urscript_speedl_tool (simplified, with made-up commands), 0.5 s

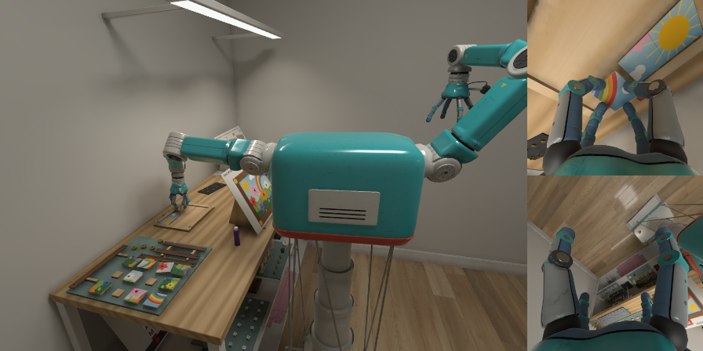R 675 190 1024, 0 100 0, -98 0 20, 126, tips 0 -73 123, 72 0 123, 0 72 123, -72 0 123. L -446 611 1258, -10 100 2, -32 -1 -95, 37, tips 0 24 122, 26 0 123, 0 -26 123, -26 0 123. Base. Camera 654, -1 35 94, 100 4 0

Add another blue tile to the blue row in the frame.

right: speedl(in_tool([0.000, 0.000, 0.000, 0.00, 0.00, 0.00]), a=5)
right: rq_move(0)
right: set_thumb([0.000, 0.000, 0.000])
right: set_index([0.000, 0.000, 0.000])
right: set_middle([0.000, 0.000, 0.000])
right: set_ring([0.000, 0.000, 0.000])
left: speedl(in_tool([0.004, 0.008, 0.031, 0.04, 0.00, -0.01]), a=5)
left: rq_move(210)
left: set_thumb([0.000, 0.000, 0.000])
left: set_index([0.000, 0.000, 0.000])
left: set_middle([0.000, 0.000, 0.000])
left: set_ring([0.000, 0.000, 0.000])
set_base([0.000, 0.000, 0.000])
